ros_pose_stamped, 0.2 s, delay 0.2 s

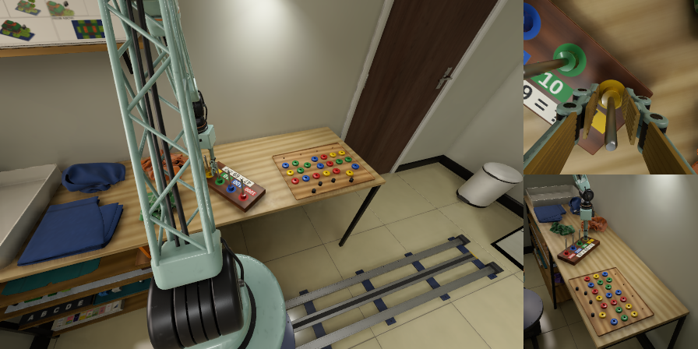R -7 -634 66, 0 0 -100, 92 -40 0, 35. Base. Head -108 44. Camera -45 132 727, -22 -69 -69, -95 31 0
pose: {position: {x: -0.0071, y: -0.6344, z: 0.0657}, orientation: {x: -0.837, y: -0.548, z: 0.002, w: 0.000}}
gripper: {position: 0.0355}
base: {forward: 0.0000, left: 0.0000, turn_left: 0.000}
head: {pan: -1.883, tilt: 0.767}

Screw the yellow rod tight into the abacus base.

pose: {position: {x: -0.0074, y: -0.6344, z: 0.0659}, orientation: {x: -0.811, y: -0.585, z: 0.002, w: 0.000}}
gripper: {position: 0.0195}
